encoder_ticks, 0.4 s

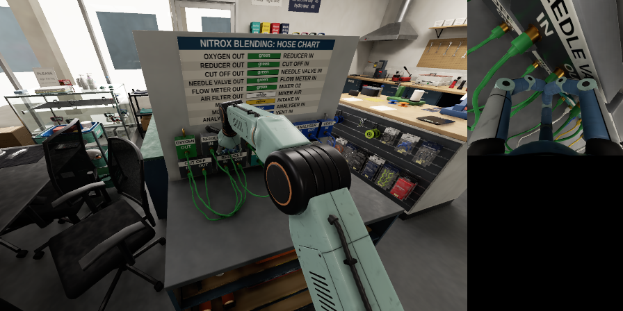R joints -2 31 53 -6 55 70, 715 10 175, 50 -6 -86, 34 -90 26, 1, tips 0 -7 134, 4 5 127, -8 9 134. Torso joints 149. Base. Head -17 32. Camera 66 183 562, 81 -25 -52, -30 -95 0
2020,2402,2651,1980,2669,2845,1,0,-7,134,4,5,127,-8,9,134,149,0,0,2048,1851,2408

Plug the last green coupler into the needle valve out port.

2020,2408,2641,1980,2668,2844,11,0,13,117,-9,-5,115,16,-9,108,149,0,0,2048,1851,2409
